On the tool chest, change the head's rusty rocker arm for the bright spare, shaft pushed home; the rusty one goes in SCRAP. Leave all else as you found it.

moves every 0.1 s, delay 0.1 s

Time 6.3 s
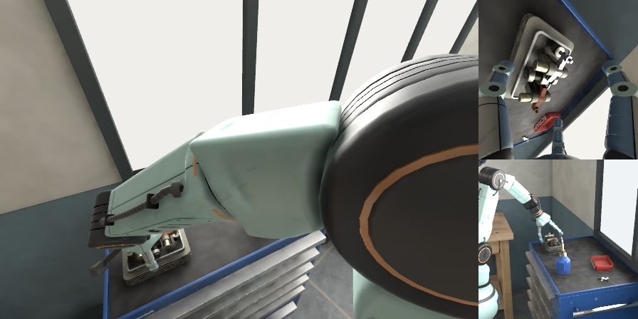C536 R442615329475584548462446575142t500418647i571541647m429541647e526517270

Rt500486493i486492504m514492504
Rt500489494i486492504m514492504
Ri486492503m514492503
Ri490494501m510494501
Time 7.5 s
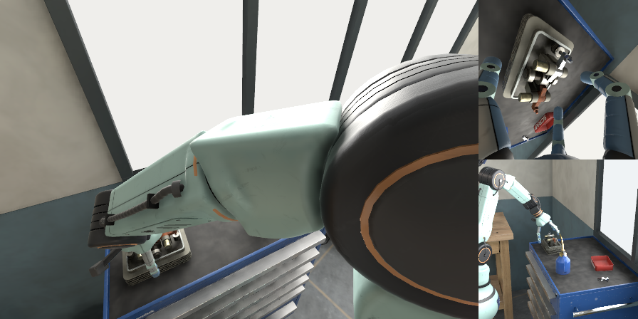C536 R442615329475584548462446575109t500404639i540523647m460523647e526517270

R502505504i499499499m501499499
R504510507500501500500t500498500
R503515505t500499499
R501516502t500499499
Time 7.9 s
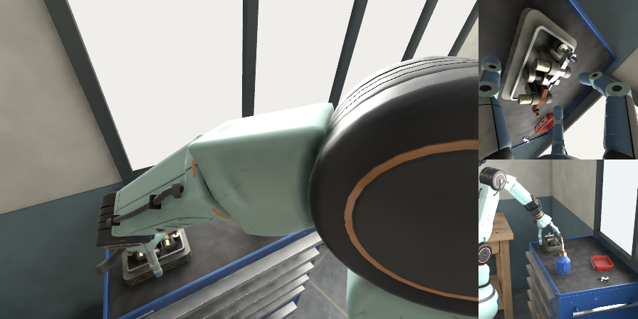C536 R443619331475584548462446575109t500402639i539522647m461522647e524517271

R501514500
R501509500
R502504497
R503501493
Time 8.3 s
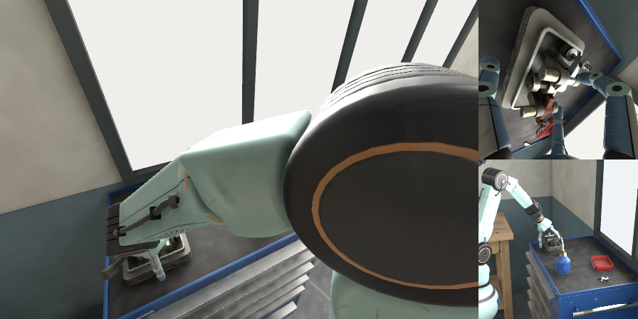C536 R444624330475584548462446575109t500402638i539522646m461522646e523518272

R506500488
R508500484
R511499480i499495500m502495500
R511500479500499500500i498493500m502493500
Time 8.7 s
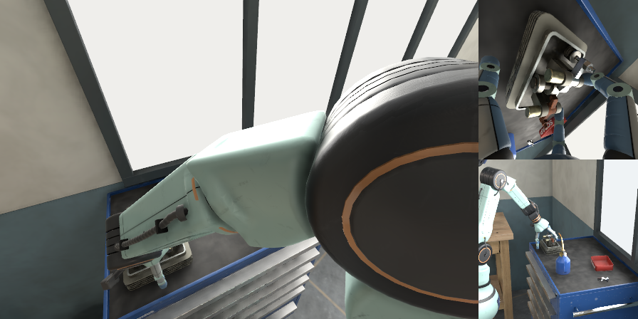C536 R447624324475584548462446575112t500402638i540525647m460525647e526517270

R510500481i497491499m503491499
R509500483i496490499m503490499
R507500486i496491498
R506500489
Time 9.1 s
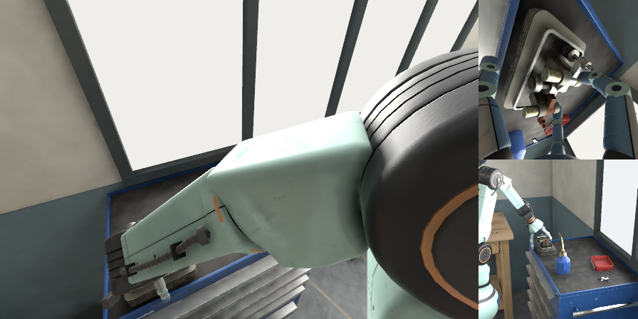C536 R450623318475584548462445575107t500402638i539519646m461519647e530515267

R504500492
R503500495
R502497496i502505501m500506500
R502493497i502507501m500509499
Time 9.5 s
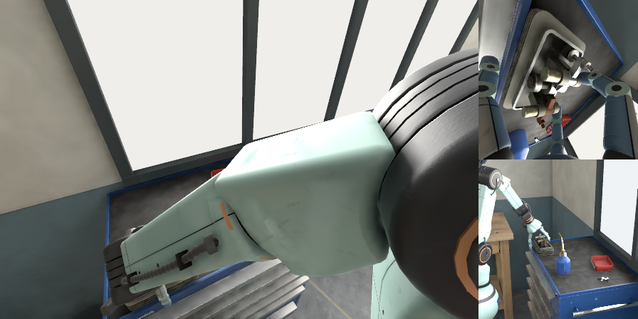C536 R451623316475584548462446575109t500402638i539523647m461522647e531515267

R501486499i502508501m500510499
R501482501501500500500i501504501m499505500
R510486495502500501500i500498500m499497500
R520492486503500502500i499495499m500494500
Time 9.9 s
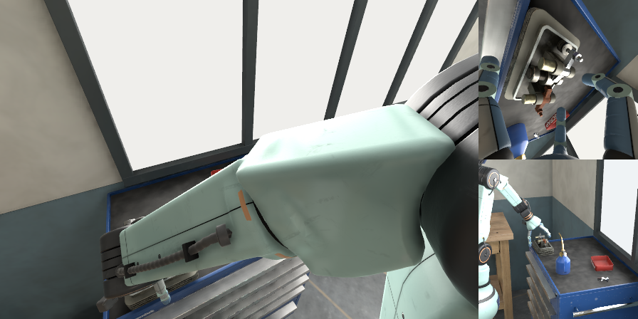C536 R453617315474583549462444574114t500402638i540528648m461528646e537514265

R524496483504500502500
R522498485504500501500m501497500
R517499488502500501500
R513500490501500501500i500499500
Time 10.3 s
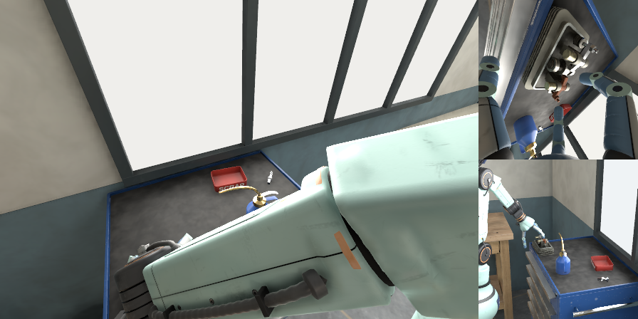C536 R462615309472580554464440571110t500402638i539523646m461523646e547512261

R509500493501500500500
R506500496501500500500
R503500498
hold
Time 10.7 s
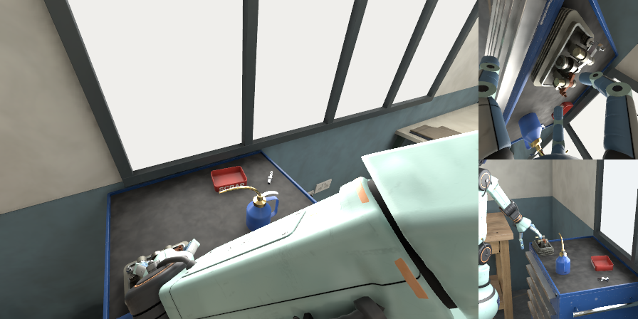C536 R465615307472579555464438570110t500402638i539523646m461523646e550512261

hold
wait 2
R498506503t500524508i490494500m510494500
R496513507t500529508
R495514508500501500500t500528506i490494500m510494500
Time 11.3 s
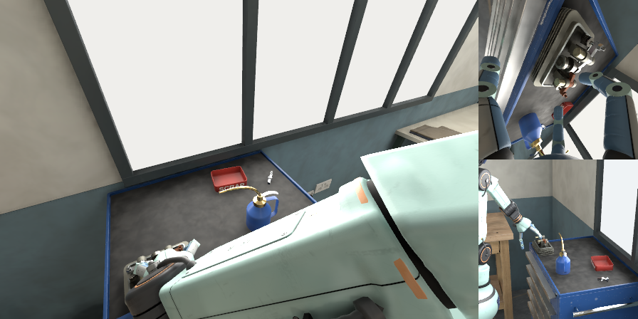C536 R464617308472579555464438570095t500414644i535520647m465520646e547512262

R495512507t500520501i489494500m510494500
R497508504t500517500i489494500m510494500
R499504502t500516500i495498500m504498500
R500502501t500514500i496498500m504497500
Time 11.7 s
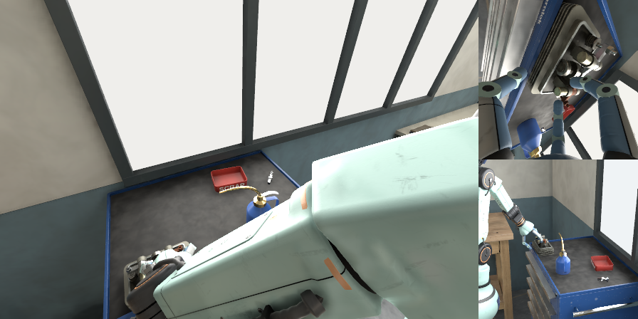C536 R463622310472579555465439570057t500443647i523513647m477513646e542513263

Rt500512500
Rt500512500
Rt500512500
Rt500512500
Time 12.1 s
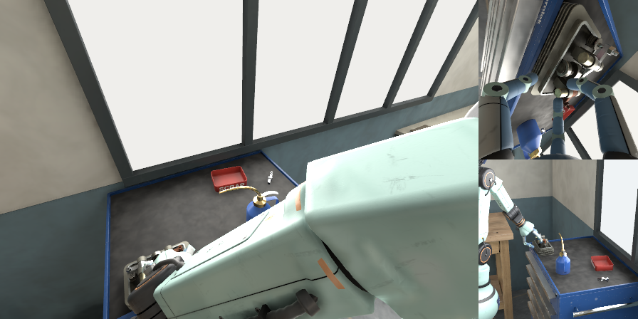C536 R463622310472579555465439570041t500461647i521512647m480512646e542513263

Rt500512500
Ri488493499m512494499
Ri482489491m518490491
Ri481489490m519489490
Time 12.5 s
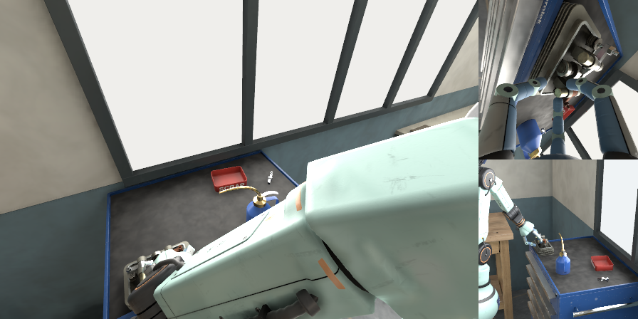C536 R463622310472579555465439570023t500472647i513507646m486508646e542513263

Ri482490488m518490488
Ri481492488m519491488
Ri481493488m519493488
hold
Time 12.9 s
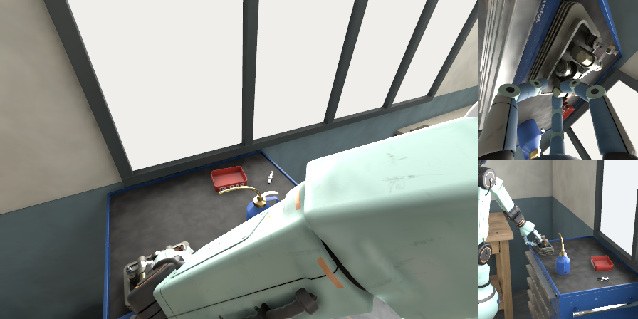C536 R462622311472579555465438570020t500473647i512504644m487504644e542513263

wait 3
R501500497
R502500496
R503500495
R503500494
R503500492
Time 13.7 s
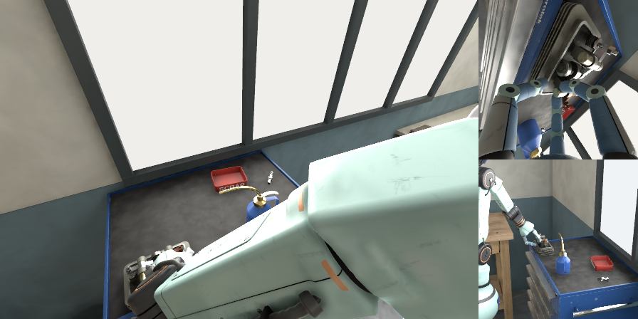C536 R463622310472579555465438570020t500473647i512504644m487504644e543513262

R504500491
R504500491
R504500491
R504500492
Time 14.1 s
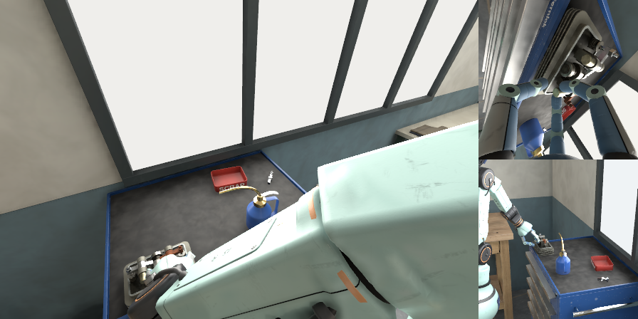C536 R464622307472579555465438570020t500473647i512504644m487504644e544513262

R504500492
R504500493
R503500494
hold
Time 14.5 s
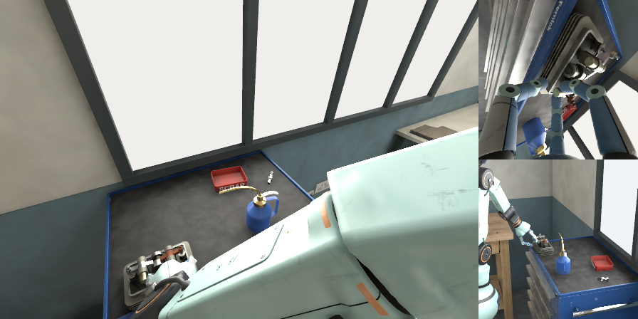C536 R465622305472579555465438570020t500473647i512504644m487504644e546513262

hold
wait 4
Rt500505500i503505503m497506503
hold
R502495497t500505500
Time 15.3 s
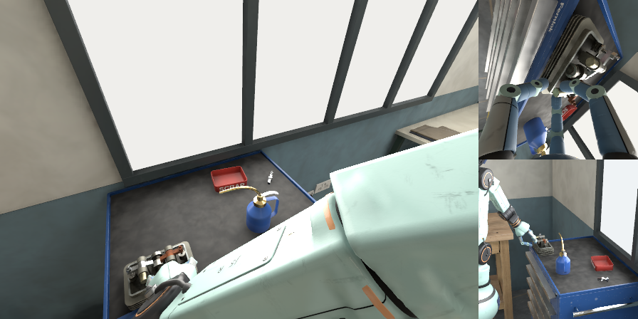C536 R466622304472579555465438570022t500477647i515507646m485508646e546513262

R501487498i505505501m496504501
R501481500499501499500i504503500
R501479502496503499500m498501500
R500483505492506499500
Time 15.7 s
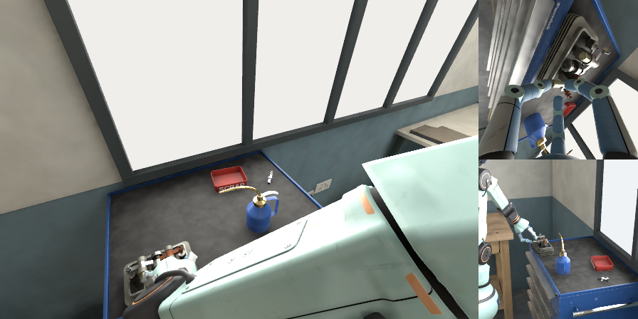C536 R466614304475581552466442574026t500479647i518511646m482511647e552512261

R500491509489509498500
R499497511487511497500
R499499512486511496500
R499498512486511497500
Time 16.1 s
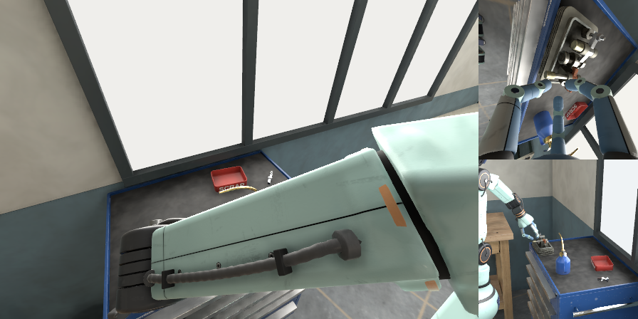C536 R466612308485590540476457587026t500479647i519511646m482511647e548512261

R500498511486511497500
R500498511486510497500
R499498512486510497500
R499498511487511497500
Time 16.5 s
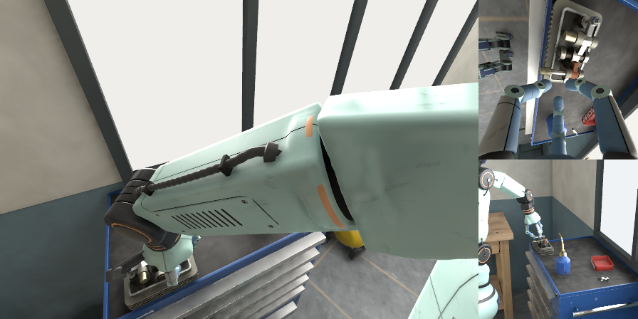C536 R466611312494597521489478597026t500479647i519511646m482511647e541513264

R500499511488510498500
R500499510489509498500
R500499509490508498500
R499500510492506498500
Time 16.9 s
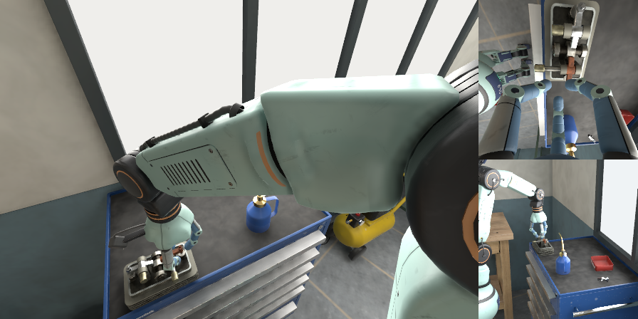C536 R466611316499600505503495600026t500479647i519511646m482511647e534515268

R496502512495503499500
R495503512498502499500
R496503510
R497502506
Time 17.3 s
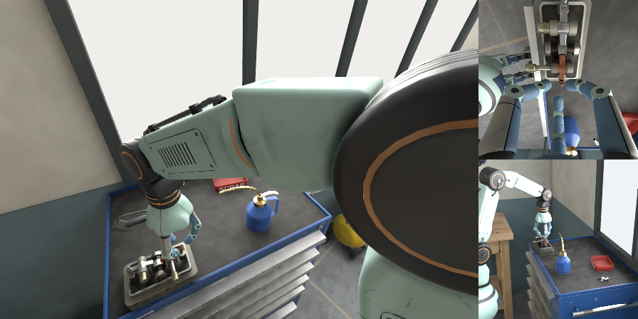C536 R465612321500600500506500600026t500479647i519511646m482511647e529516272

hold
R499500501
hold
R500500500
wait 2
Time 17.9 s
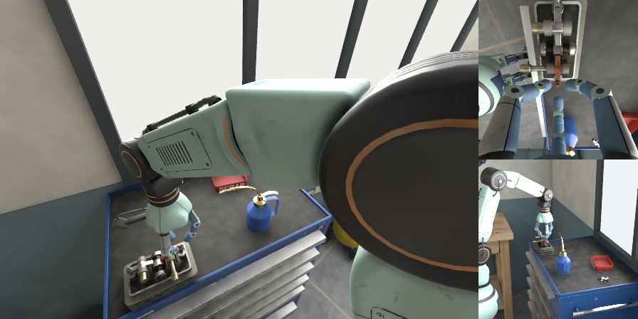C536 R464612322500600500506500600026t500479647i519511646m482511647e529517273

R500503500t500505500i496498500m504497500
R500506500
R501509500t500505500i496498500m504498500
R501510500t500503499i496498499m504498499
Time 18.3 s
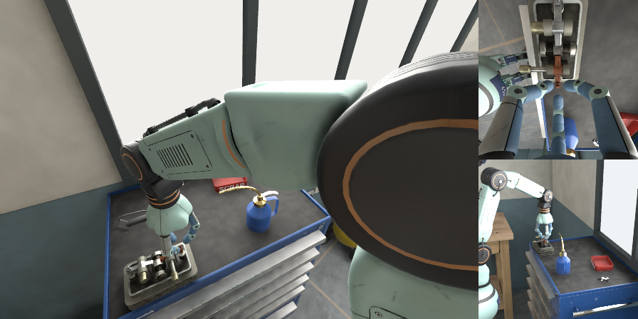C536 R465615322500600500506500600018t500484647i515509647m485508647e528517273

R501509500t500509496i489494494m511494494
R501508500t500501500i499499500m501500500
R500507500t500498501m498501501
R500505500m495503503
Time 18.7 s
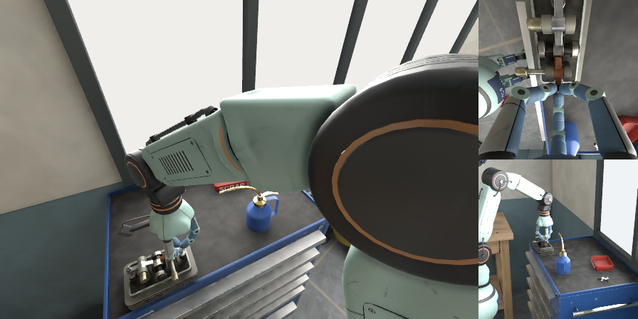C536 R465618322500600500506500600010t500487646i511507645m489506645e527517274

R500503500
hold
hold
Rt500505500i496498500m504497500
hold
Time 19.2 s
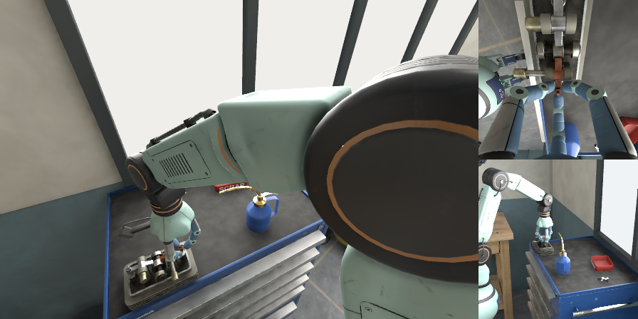C536 R465619322500600500506500600013t500486646i513507646m487507647e527517274

Rt500505500i496498500m504497500
Rt500499500i501500500m505497500
Rt500504498i496497497m504498497
Rt500508496i490494494m509495494
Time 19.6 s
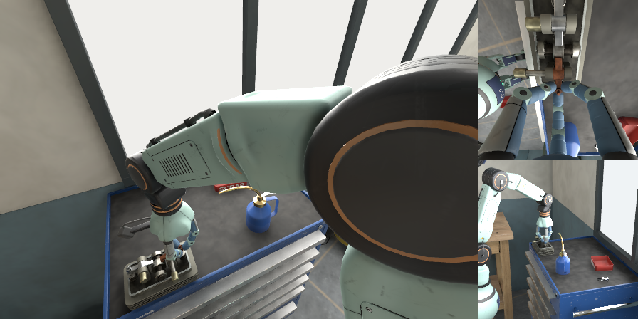C536 R465619322500600500506500600008t500487647i512507647m491505647e527517274

Rt500511495i487492493m510494493
Rt500508496i490493495m508496496
R500499500m508496496
R500496500
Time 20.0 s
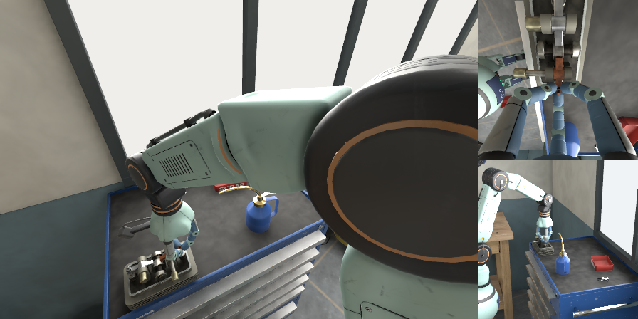C536 R465618322500600500506500600006t500489646i510507646m492505646e527517274

R500491500t500508496i490493494m508495495
R500486500i490492494
R500482501m508495495
R501481505501499501500
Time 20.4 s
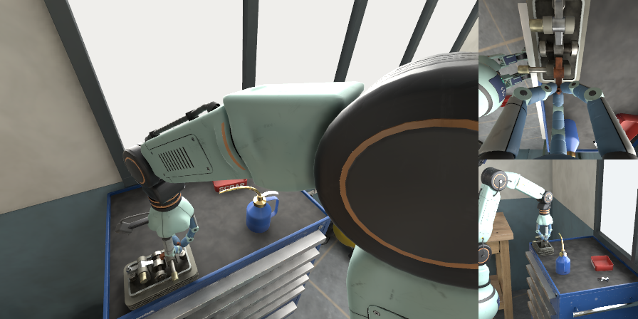C536 R465613322500600500506500600005t500489646i510506646m492504646e529517273

R502484511502499501500t500509495i488492492m509495494
R504491525504498501500t500510495i487491492m510494494
R506499537506496502500
R508503545508495503500
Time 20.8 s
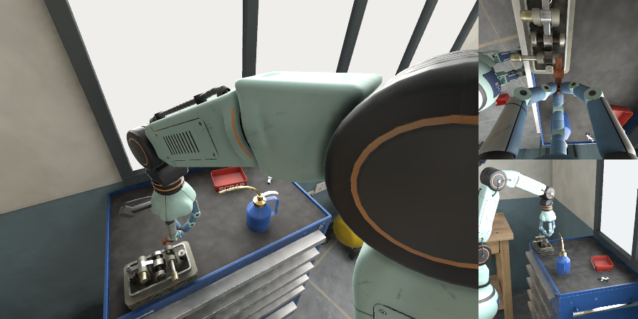C536 R467609335497600507502493600005t500489646i510506646m492504645e529517274

R510503546509494503500
R512502547509494502500
R513502547509494502500
R515503547510493502500
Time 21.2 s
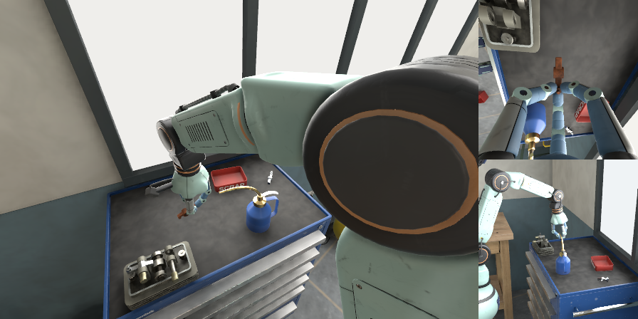C536 R471610353493598518494482598005t500489646i510506646m492504645e528519279

R516503547510492501500
R517503546510492501500
R517503546510492501500
R518503545510492500500t500511494i488490492
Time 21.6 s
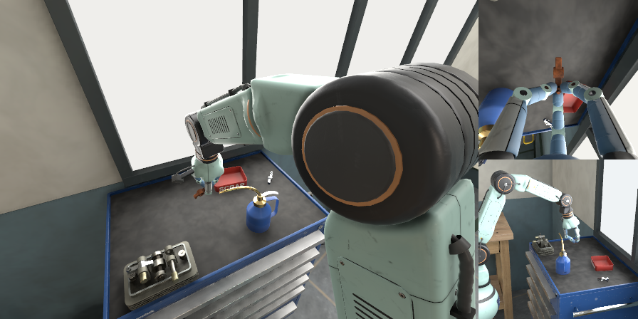C536 R480611377488594531481467592005t500489646i510506646m492504645e528521285

R518503545511492500500
R519503546511491500500
R519503545511491500500
R518503543510492499500
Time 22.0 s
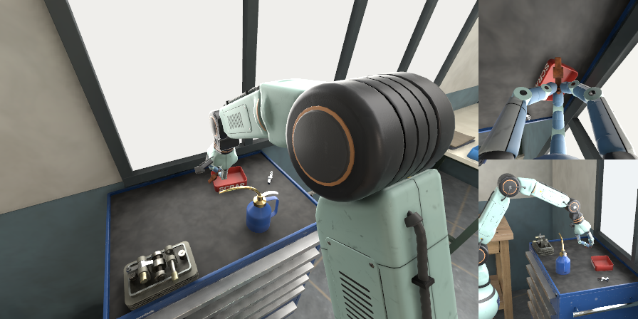C536 R487612395483589542471455584005t500489646i510506646m492504645e529525293

R517503539509493498500
R515502534509493499500
R513502529508494499500
R510504522506496499500
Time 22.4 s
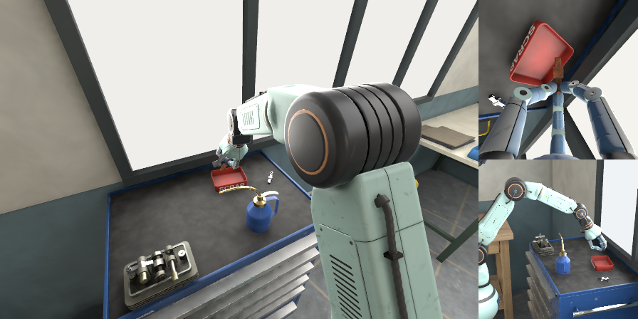C536 R494614412480583552461445574005t500489646i510506646m492504645e530529301

R507507515504497499500
R503508507
R501507502
R500505499
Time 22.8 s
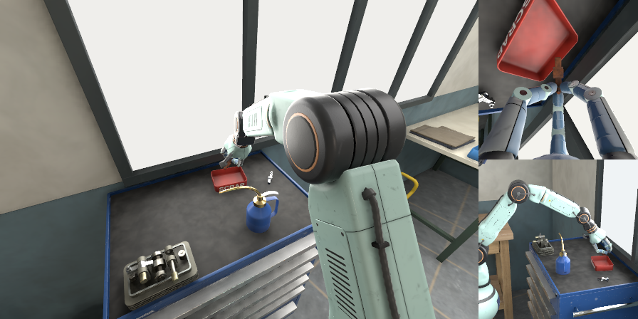C536 R495617414480582553459443571005t500489646i510506646m492504645e530531304

hold
Rt501509495i489491492m507496496
Rt501508496i491492494m504497498
Rt501508496
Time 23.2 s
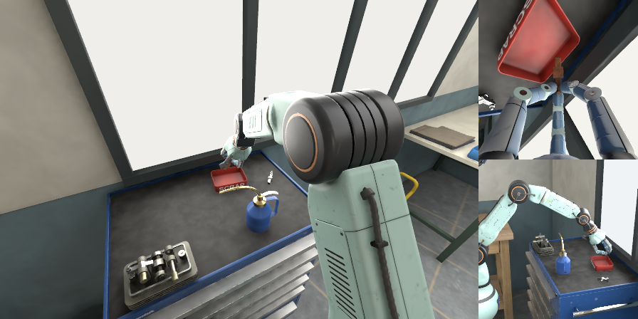C536 R495617414480582553459443571005t500489646i510506646m492504646e530531304

Rt501508496
Rt501508496
hold
R500501500
R501507501
R502514501501499499500
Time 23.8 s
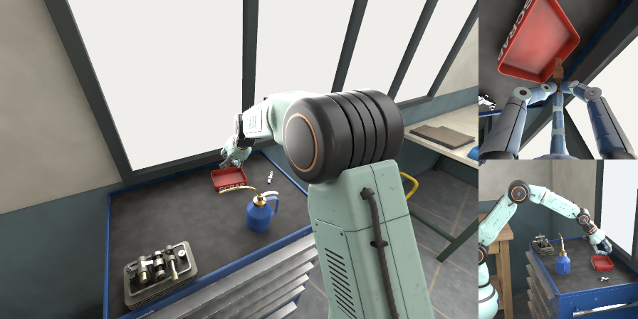C536 R495619415480582554459443571005t500489646i510506646m492504646e530531304

R502519501
R502520501500499499500
R502518500500499499500
R502515500
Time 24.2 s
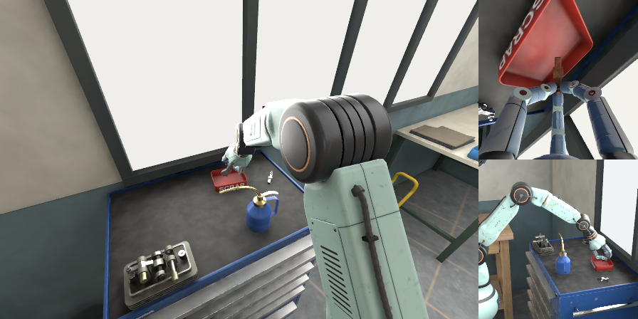C536 R496628415480582554456444570005t500489646i510506646m492504646e529534307

R501510500501499500500
R500505500
R500502500
hold
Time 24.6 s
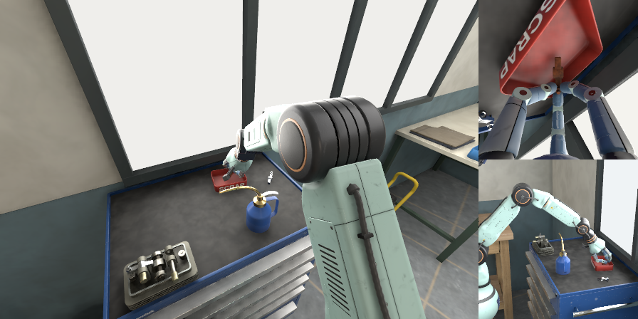C536 R496630415480582554456443569005t500489646i510506646m492504646e529534308

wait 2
Rt500504498i495496497m502499499
Rt500499500i499500500m501500500
Rt500498500i502501500m498501500
Rt500496500i503502500m496502500
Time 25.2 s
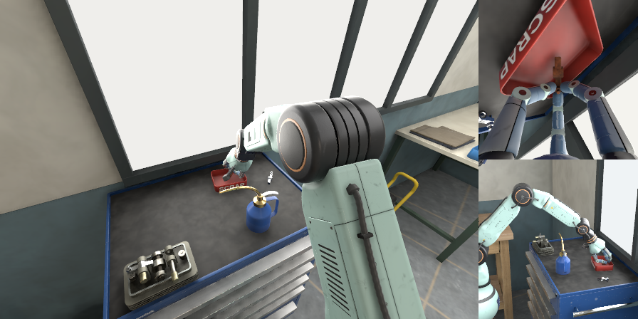C536 R497630415480582554456443569008t500487647i511507647m491505646e529534308

hold
Rt500498500m497502500
Rm497502500
hold
R500496500
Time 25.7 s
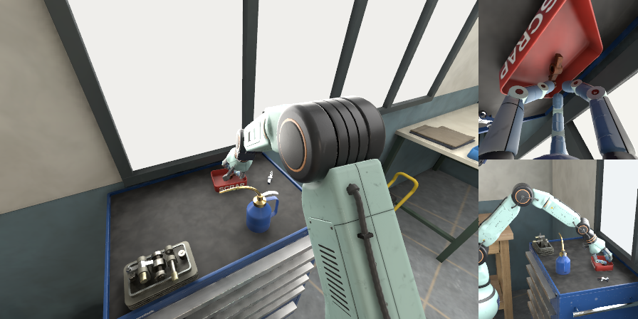C536 R497630415480582554456443569015t500484647i514508647m487507646e529534308

R501488499
R505482498498499499500
R511481498495499497500
R519486501492498495500
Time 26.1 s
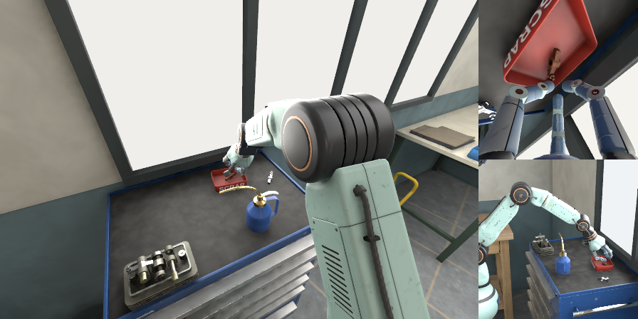C536 R499623414481584551454446571016t500484647i514508647m486508646e530532306

R526495503489496493500
R531501505487495493500
R532502506486495493500
R532503505486495493500
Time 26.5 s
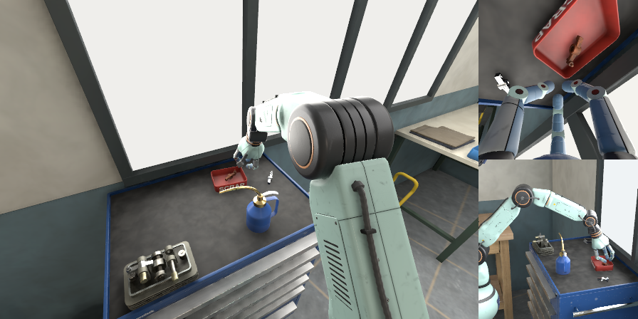C536 R512622415487593533445465576016t500484647i514508647m486508646e533537313

R532503505486495493500
R531503505486495493500
R529503505487495494500
R527503504488496494500
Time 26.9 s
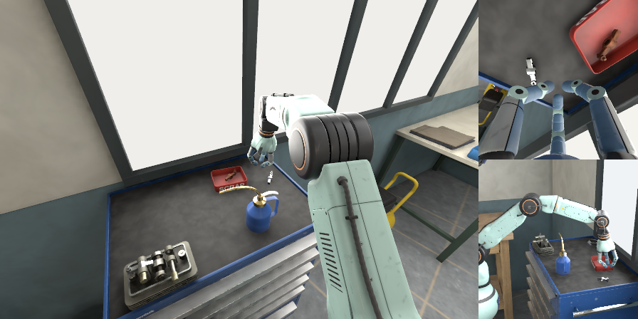C536 R527624417496599510436489576016t500484647i514508647m486508646e537547323

R523503503490497495500
R516506503492497497500
R510511502495498498500
R505513501
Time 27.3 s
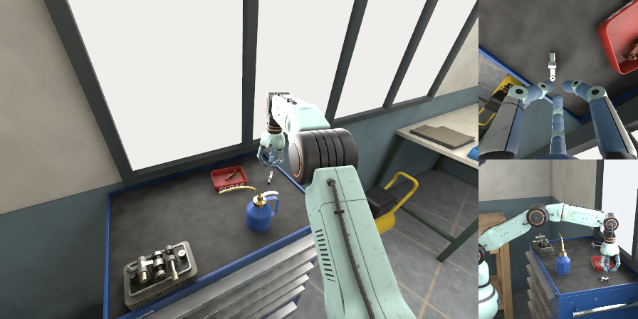C536 R534627418500600500433500574016t500484647i514508647m486508646e539558331

R501510500
R500507499
hold
hold
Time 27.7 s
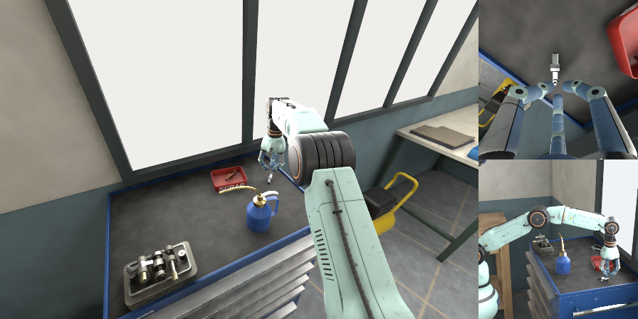C536 R534630417500600500433500574016t500484647i514508647m486508646e539558331

hold
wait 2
R502505498
R505510496500501500500
R504512496
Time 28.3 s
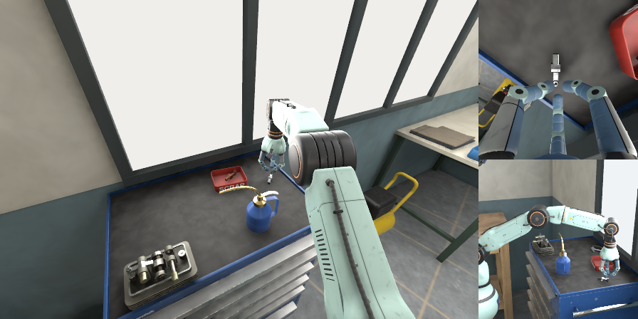C536 R535633416500600500433500575016t500484647i514508647m486508646e539557330

R501512499
R500509500
R500506500
R500503500
